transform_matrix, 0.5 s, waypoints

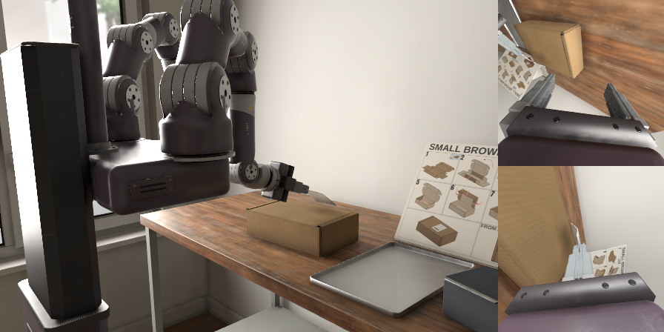R 481 -32 157, 94 2 -35, 35 1 94, 0. L 443 262 188, 38 -51 -77, 18 86 -48, 94. Base. Camera -330 -828 411, 61 78 -16, 78 -62 -3
right matrix: -0.025 0.351 0.936 0.481 1.000 0.011 0.022 -0.032 -0.002 0.936 -0.351 0.157; gripper: 0.000
left matrix: -0.908 0.175 0.382 0.443 -0.048 0.859 -0.509 0.262 -0.417 -0.481 -0.771 0.188; gripper: 0.094
base: 0.000 0.000 0.000

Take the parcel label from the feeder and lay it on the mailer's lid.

right matrix: -0.042 0.346 0.937 0.471 0.999 0.022 0.037 -0.013 -0.007 0.938 -0.346 0.155
left matrix: -0.907 0.176 0.382 0.443 -0.048 0.859 -0.509 0.262 -0.418 -0.481 -0.771 0.188
